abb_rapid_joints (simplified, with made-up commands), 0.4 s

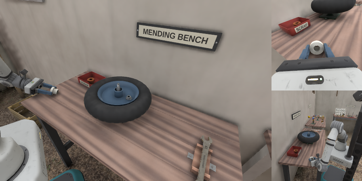R joints -86 49 106 -56 82 -23, 273 404 27, 79 -50 -35, -53 -85 1, 48. Torso joints 401. Base. Camera 302 -420 507, 50 65 -58, 81 -58 4
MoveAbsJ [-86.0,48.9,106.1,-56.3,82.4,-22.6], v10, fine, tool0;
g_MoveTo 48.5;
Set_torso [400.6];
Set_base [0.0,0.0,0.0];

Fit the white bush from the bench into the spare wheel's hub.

MoveAbsJ [-86.0,47.4,106.6,-56.2,83.0,-23.4], v20, fine, tool0;
g_MoveTo 37.6;
Set_base [-0.1,0.0,0.0];
